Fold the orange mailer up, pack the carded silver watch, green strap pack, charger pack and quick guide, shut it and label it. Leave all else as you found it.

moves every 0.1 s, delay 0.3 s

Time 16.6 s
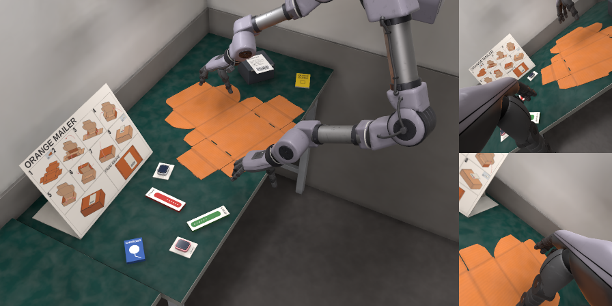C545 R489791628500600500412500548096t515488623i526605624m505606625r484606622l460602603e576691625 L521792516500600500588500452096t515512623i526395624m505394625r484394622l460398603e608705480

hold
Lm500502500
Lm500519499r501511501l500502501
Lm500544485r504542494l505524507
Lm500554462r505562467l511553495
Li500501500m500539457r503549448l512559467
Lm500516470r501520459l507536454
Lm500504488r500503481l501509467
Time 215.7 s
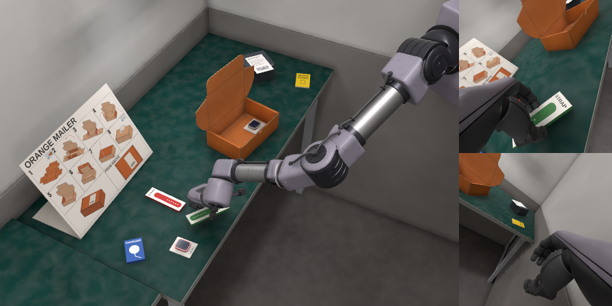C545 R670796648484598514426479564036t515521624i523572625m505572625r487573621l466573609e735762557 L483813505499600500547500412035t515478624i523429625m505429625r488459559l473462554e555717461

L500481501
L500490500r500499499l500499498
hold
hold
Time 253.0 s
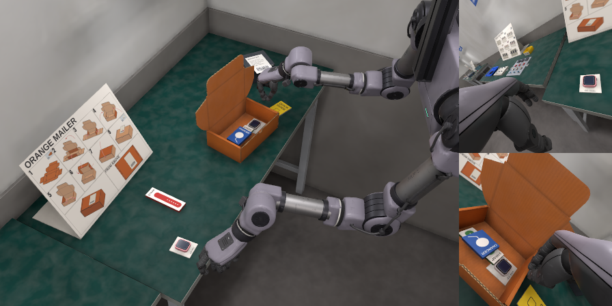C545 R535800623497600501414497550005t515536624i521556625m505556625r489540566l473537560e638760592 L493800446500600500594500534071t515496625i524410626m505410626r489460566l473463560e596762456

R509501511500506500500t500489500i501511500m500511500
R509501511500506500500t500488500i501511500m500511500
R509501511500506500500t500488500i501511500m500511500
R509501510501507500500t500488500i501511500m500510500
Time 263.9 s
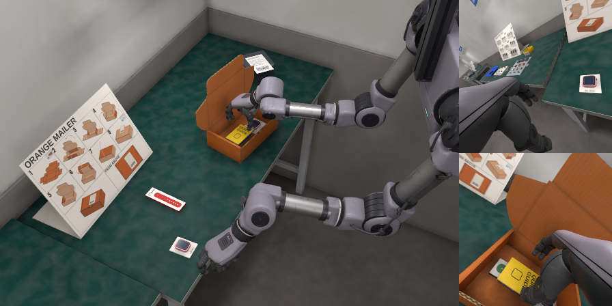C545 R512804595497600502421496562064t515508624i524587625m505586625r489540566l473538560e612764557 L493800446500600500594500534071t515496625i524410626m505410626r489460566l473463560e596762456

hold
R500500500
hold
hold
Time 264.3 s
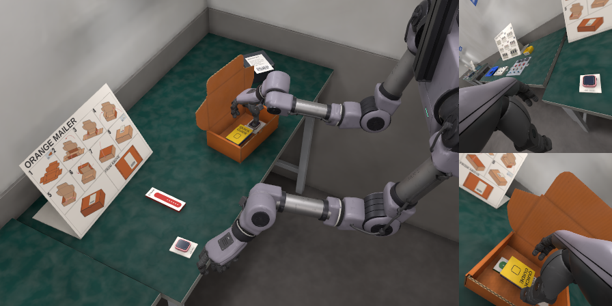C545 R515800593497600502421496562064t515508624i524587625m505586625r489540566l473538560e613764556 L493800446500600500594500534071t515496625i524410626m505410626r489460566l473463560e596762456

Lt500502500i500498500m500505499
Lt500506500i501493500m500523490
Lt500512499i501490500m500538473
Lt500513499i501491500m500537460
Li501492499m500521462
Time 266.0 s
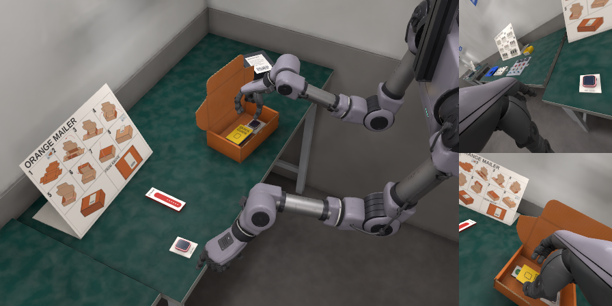C545 R517782582487596476415501553046t515516624i523577625m505578625r489540566l473538559e617765560 L493800446500600500594500534072t515512623i526395625m505456574r489460566l473463560e596762456

R505464479483493507500t500501500i500499500m500499500r500499500l500500501
R505464479483493507500
R505464478483492507500t500505500i500497500m500497500r500500499l500500499
R506464479483492507500t500501500i500499500m500499500r500501500l500500499
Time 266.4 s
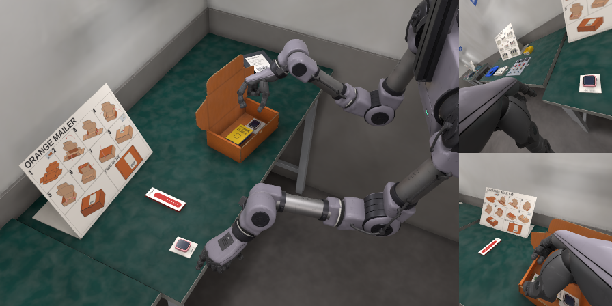C545 R519767573481586453410503543039t515520624i523574625m505574625r489540566l473538559e620765567 L493800446500600500594500534072t515512623i526395625m505456574r489460566l473463560e596762456

R505466479483493507500t500502500i500499500m500499500r500501500
R505465478483493507500t500498500i500501500m500501500r500500501l500500501
R505465479483493507500i500501500
R504464479483492507500
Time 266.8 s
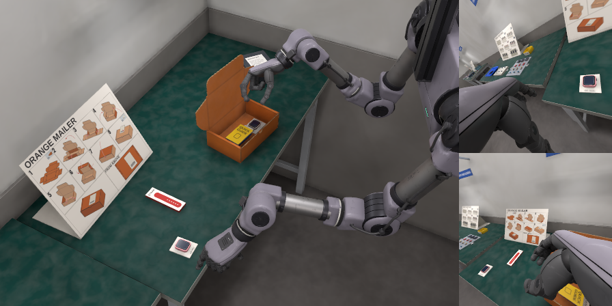C545 R521751563478571433405502533037t515521624i523573625m505573625r489541566l473538559e622764576 L493800446500600500594500534072t515512623i526395625m505456574r489460566l473463560e596762456

R504467480484493507500
R504470481485494506500
R503481487490496504500
R501491494495498502500
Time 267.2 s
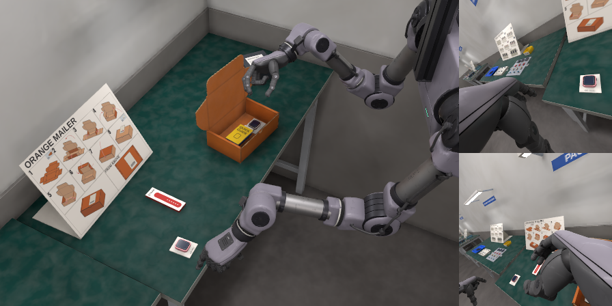C545 R523736553480551417403498522039t515520624i523574625m505574625r489540566l473538560e623762583 L493800446500600500594500534072t515512623i526395625m505456574r489460566l473463560e596762456

hold
R500499500
hold
hold
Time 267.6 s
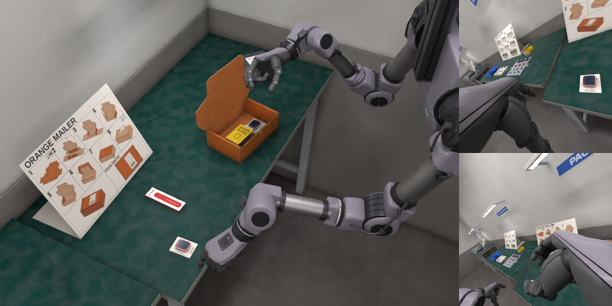C545 R524730549481543411402496519039t515520624i523574625m505574625r489540566l473538560e623762584 L493800446500600500594500534072t515512623i526395625m505456574r489460566l473463560e596762456

B503499496
B511495486
B522488471
B534482456
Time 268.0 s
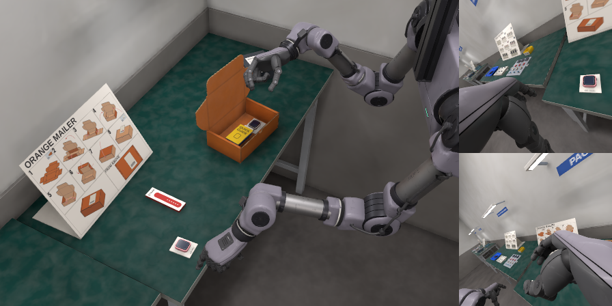C545 R524730550481542412402497520039t515520624i523574625m505574625r489540566l473538560e623762584 L492800447500600500594500534072t515512623i526395625m505456574r489460566l473463560e596762456

B544476443
B551472433
B553470429
B555468426
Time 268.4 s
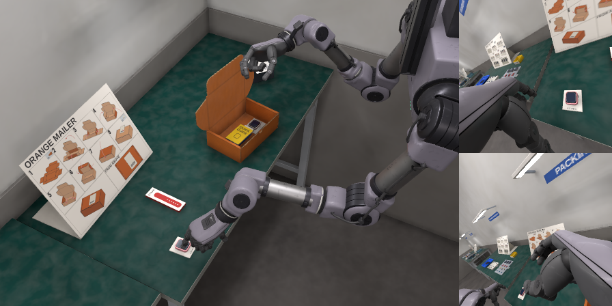C545 R519730572471542414405497531039t515520624i523574625m505574625r489540566l473538560e621762595 L475800472500600500597500523072t515512623i526395625m505456574r489460566l473463560e579762471

B555469428
B551471433
B543476442
B533482455
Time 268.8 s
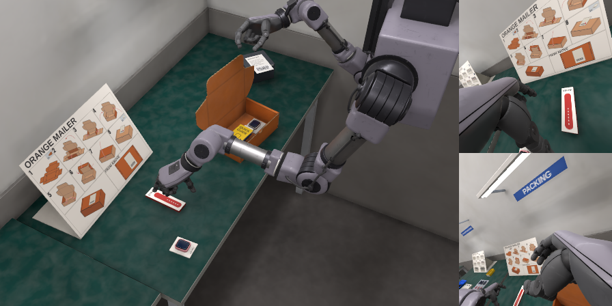C545 R516730613453542422414496550039t515520624i523574625m505574625r489540566l473538560e621762613 L452800525500600500600500502072t515512623i526395625m505456574r489460566l473463560e554762501

B524488468
B512494485
hold
hold
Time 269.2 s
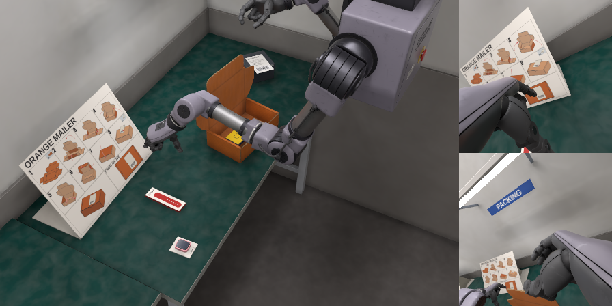C545 R519730640443543430421496562039t515520624i523574625m505574625r489540566l473538560e623762626 L444800562500600500599500488072t515512623i526395625m505456574r489460566l473463560e541762524

hold
hold
hold
R500500500
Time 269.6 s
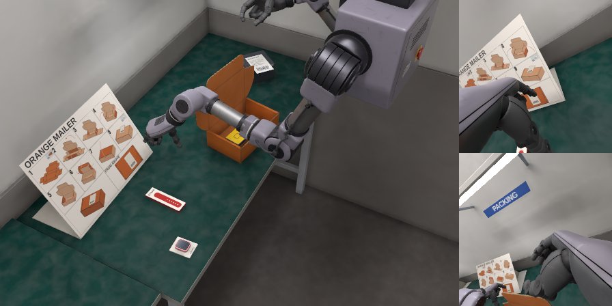C545 R519730640442542430422497562039t515520624i523574625m505574625r489540566l473538560e623762626 L444800563500600500599500487072t515512623i526395625m505456574r489460566l473463560e540762525

hold
hold
R500520500 L503494501500507504500t501497501i500502501
R499540500 L507487502500514508500t500494501i499506501
R500551499 L510485501500517509500t500491501i499509501
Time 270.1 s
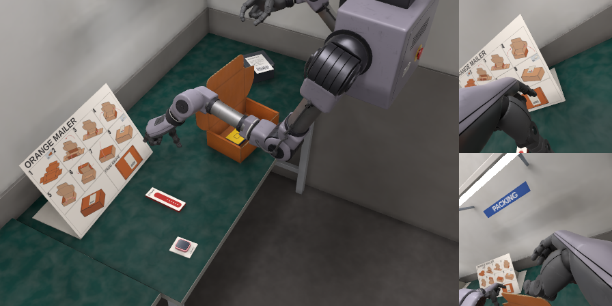C545 R519730641442542430422497562039t515520624i523574625m505574625r489540566l473538560e623762626 L444800563500600500599500487072t515512623i526395625m505456574r489460566l473463560e540762525

R500550499 L509485502500517509500t500490500i499509500
R499549500500500500500 L508484503501517509500t500490500i499509500
R499545500 L509485502501517509500t500490500i499510500
R500528500 L508485501501516509500t500489500i499510500
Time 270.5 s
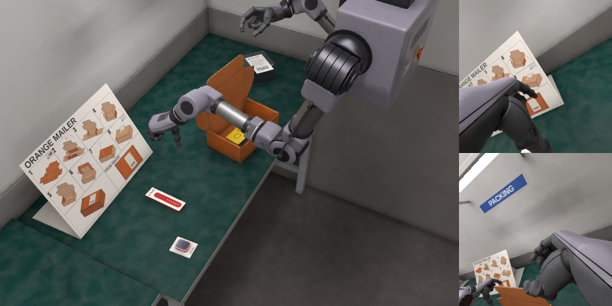C545 R519746641443542430422497562039t515520624i523574625m505574625r489540566l473538560e628765618 L446795564490599501594510468059t515504624i525404626m505456574r489460566l473463560e546764521

R500511501 L508485502500516509500t500489500i499510500
L508485503500517509500t500489500i499510500
L508485502501517509500t500499500i500501500
R500500499 L508486501501517509500t500495500i499505499m500500499r500500499l500500499
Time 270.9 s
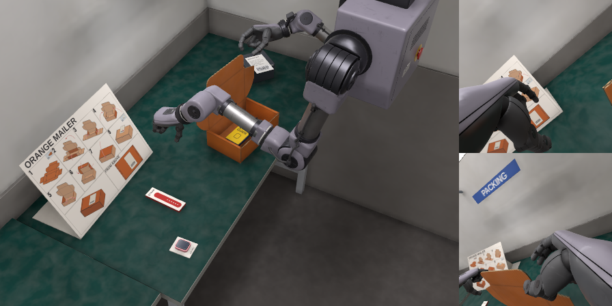C545 R518761641443542430422496562039t515520624i523574625m505574625r489540566l473538560e630765614 L449788565477597506582523447040t515491624i524416626m505456574r489460566l473463560e551766516

L508485501501517509500t500502500i500502500m500500501r500500501l500499500
L508485502501517509500t500498500i500505500m500500501r500500501
L508486502501517509500t500496500l500500501
L507488501500516508500t500494499i499505499m500500499r500500499l500501500
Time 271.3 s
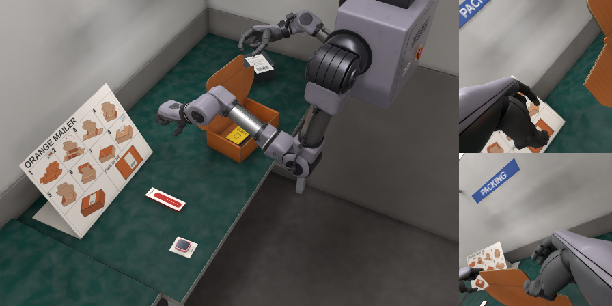C545 R518761641443542430422497562039t515520624i523574625m505574625r489540566l473538560e630766614 L452782566466593513562533429029t515484624i523423625m505456574r489460565l473463559e553767510

L507488501500516509500t500499500i500501500r500500499
L507488501501517509500t500499500r500501500
L508490501501518509500t500496500i500504500r500500499l500500499
L507492501501517509500t500499500i500499500r500500501l500499500
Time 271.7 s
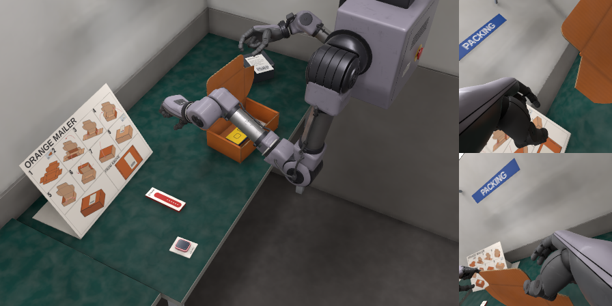C545 R518761641443542430422497562039t515520624i523574625m505574625r489540566l473538560e630766614 L455776567458588523539540417023t515480624i523428625m505456574r489460566l473463560e551767501

L507493501501517509500
L507495501500517509500r500500501l500500501
L506496501500517508500
L506497501501517508500
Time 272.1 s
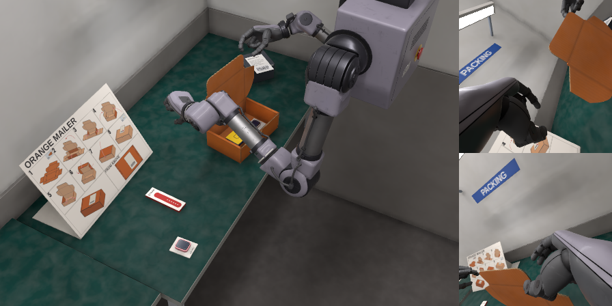C545 R518761641443542430422497562039t515520624i523574625m505574625r489540566l473538560e630766614 L458771568453581534511544411021t515479624i523428625m505457574r489460566l473462559e547766490

L506498501501517509500
L506500501500517509500
L506500501500517509500
L506500501501517509500
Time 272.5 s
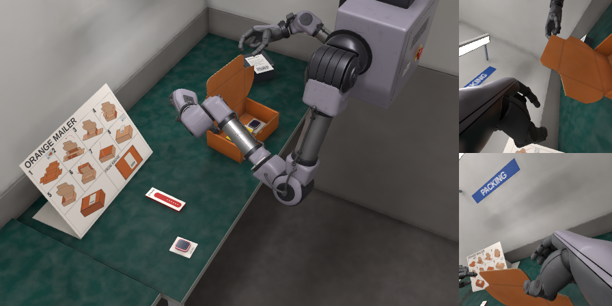C545 R518761641443542430422497562039t515520624i523574625m505574625r489540566l473538560e630766614 L461769569453575546483544412023t515480624i523426626m505457574r489460566l473463560e541762480

L506501501501517509500
L506503502500517509500
L506504502500517509500
L506505502500517508500
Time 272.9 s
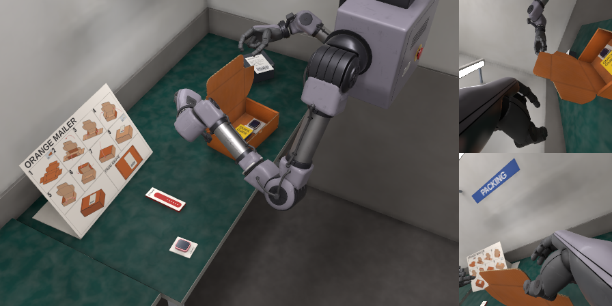C545 R518761641443542430422497562039t515520624i523574625m505574625r489540566l473538560e630766614 L464769570455568558456540419023t515480624i523426626m505457574r489460566l473463560e535759474

L506505501500518508500
L506505501500518509500
L506506502500517509500
L506507502500517509500
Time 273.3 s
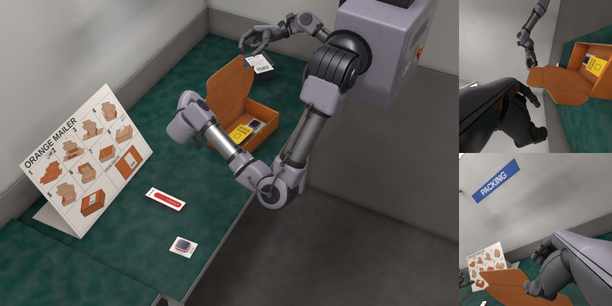C545 R518761641443542430422497562039t515520624i523574625m505574625r489540566l473538560e630766614 L467771571464562570430532436023t515480624i523426626m505457574r489460566l473463560e529757475

L506507502500516509500
L505507502500516509500
L505507502500517509500
L505506503500517509500
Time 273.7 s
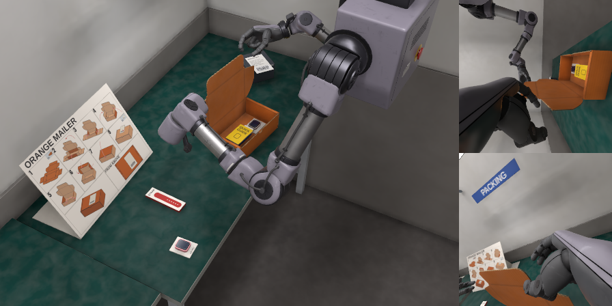C545 R518761641443542430422497562039t515520624i523574625m505574625r489540566l473538560e630766614 L470773572473558577415523453023t515480624i523426626m505457574r489460566l473463560e525757480

L506506503499517509500
L506507502499517509500
L505507502500516509500
L505506502500515508500
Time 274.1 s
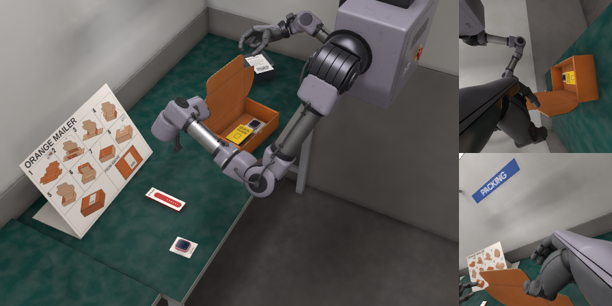C545 R518761641443542430422497562039t515520624i523574625m505574625r489540566l473538560e630766614 L473776573485554583404510475023t515480624i523426626m505457574r489460566l473463560e522757488

L505505503499514508500
L503503502499510505500
L501502501500505502500
hold
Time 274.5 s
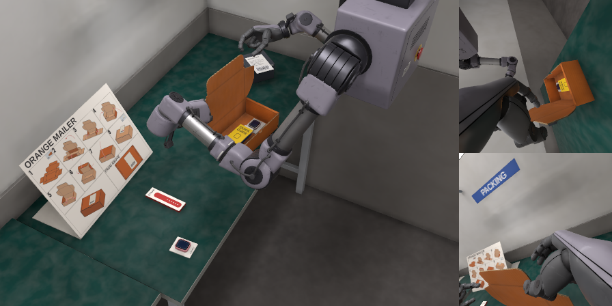C545 R518761641443542430422497562039t515520624i523574625m505574625r489540566l473538560e630766614 L476778574497552585400497498023t515480624i523426626m505457574r489460566l473463560e520757496

hold
hold
R492505489
R485511478
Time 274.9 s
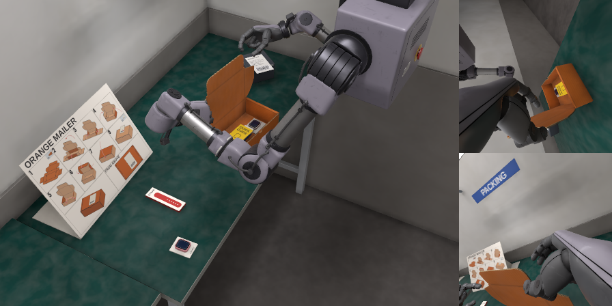C545 R518761641443542430422497562039t515520624i523574625m505574625r489540566l473538560e630766614 L476779575501552585400494505023t515480624i523426626m505457574r489460566l473463560e520757497

R480513471
R482512474
R489507484
hold
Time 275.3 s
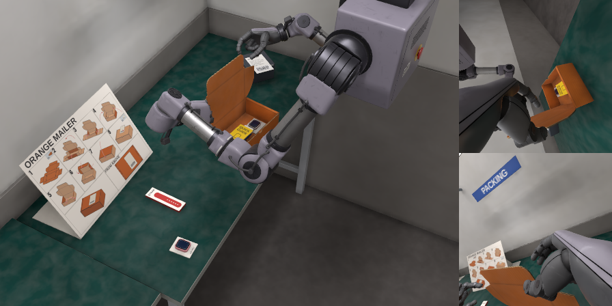C545 R514764635443542430422497562039t515520624i523574625m505574625r489540566l473538560e622768603 L476779575501553585400494505023t515480624i523426626m505457574r489460566l473463560e520757497

hold
Rt500501500i500498500m500499500
Rt500505500i500495500m500495500
hold
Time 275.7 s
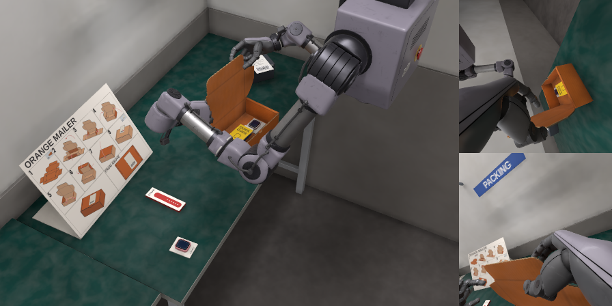C545 R510766629443542430422497562039t515520624i523574625m505574625r489540566l473538560e618768596 L476779575501553585400494505023t515480624i523426626m505457574r489460566l473463560e520757498

R500500500i500495500m500495500
Rt500503500i500495500m500495500
Rt500503500i500495500m500495500
Rt500503500i500495500m500495500
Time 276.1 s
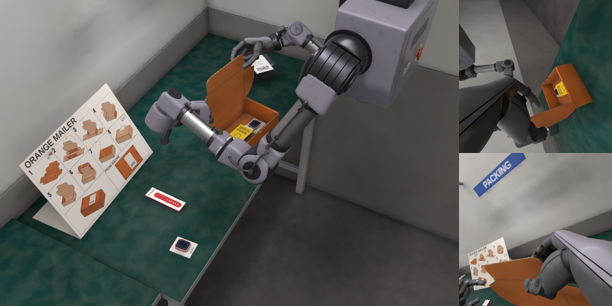C545 R510766629443542430422497562030t515524624i522569625m505569625r489540566l473538560e618768596 L476779575501553585400494505023t515480624i523426626m505457574r489460566l473463560e520757497

Rt500504500i500495500m500495500
Rt500504500i500495500m500495500
Rt500504500i500495500m500495500
Rt500504500i500495500m500495500
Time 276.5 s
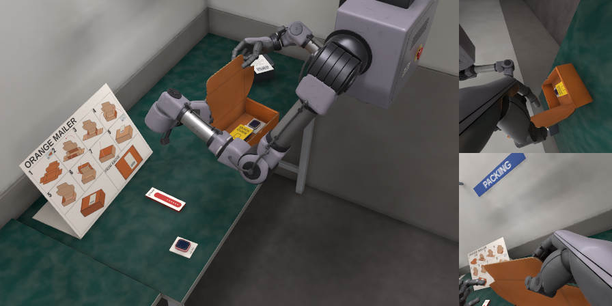C545 R510766629443542430422497562021t515527624i522563625m505563625r489540566l473538560e618768596 L476779575501553585400494505023t515480624i523426626m505457574r489460566l473463560e520757497

Rt500504500i499495500m500495500
Rt500504500i499494500m500495500
Rt500504500i499495500m500495500
Rt500504500
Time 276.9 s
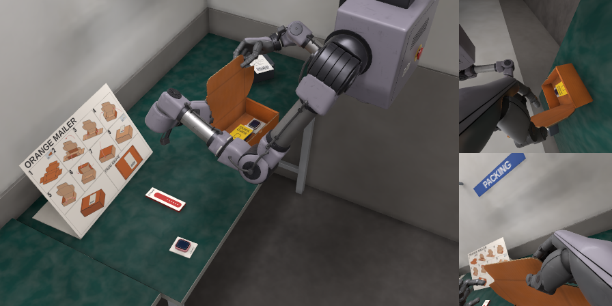C545 R510766629443542430422497562009t515532624i521557626m505556625r489540566l473538560e618768596 L476779575501553585400494505023t515480624i523426626m505457574r489460566l473463560e520757497

Rt500504500
Rt500503499i500496499m500498499
Rt501509497i499493497m500495497r500500498l500500498
Rt501515494i499490496m500492495r500500497
